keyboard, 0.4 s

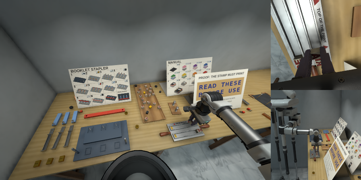R 358 561 298, 0 100 0, -17 0 99, 19. Base. Camera 1420, 0 69 73, 100 0 0

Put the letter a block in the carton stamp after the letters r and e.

> d2 f16 w1 x19
